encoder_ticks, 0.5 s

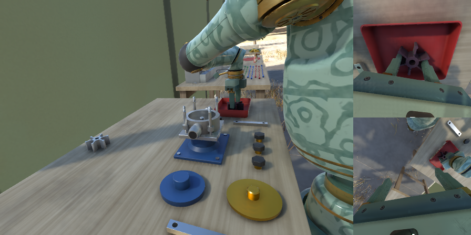R joints 134 53 -97 112 -107 128 -165, 399 -244 369, 0 0 -100, 0 100 0, 110. L joints 77 6 -88 79 -143 104 66, 469 -21 34, 0 0 -100, 42 -91 0, 50. Torso joints 321. Base. Camera -159 551 309, 86 -37 -36, -43 -89 -11
3571,2652,947,3321,827,3508,167,110,2925,2119,1050,2953,425,3232,2793,50,321,0,0,2048

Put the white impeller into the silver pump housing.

3571,2652,947,3321,827,3508,168,110,2949,2130,1055,2977,437,3254,2793,50,321,0,0,2048
